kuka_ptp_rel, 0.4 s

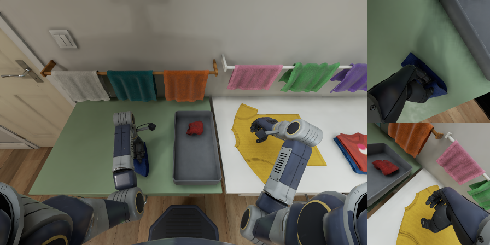R joints 27 9 2 108 20 -85 -31, 443 -324 972, 0 0 -100, 100 9 0, 37, tips 15 21 124, 21 73 125, 4 73 125, -13 73 122, -28 76 109. L joints -18 20 29 76 -11 -106 -6, 371 210 856, -76 -7 -65, -65 -6 76, 1, tips 17 -43 123, 22 -60 126, 4 -58 125, -13 -53 122, -28 -55 109. Torso joints 708. Base. Head 0 55. Camera 105 -1 1559, 57 0 -82, 0 -100 0

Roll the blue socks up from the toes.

R: PTP_REL {A1 0.01, A2 -0.04, A3 0.01, A4 0.06, A5 0.02, A6 -0.02, A7 -0.02}
R: GRIP(37.1)
L: PTP_REL {A1 1.63, A2 2.48, A3 0.21, A4 -5.56, A5 -1.46, A6 0.33, A7 0.78}
L: GRIP(0.0)
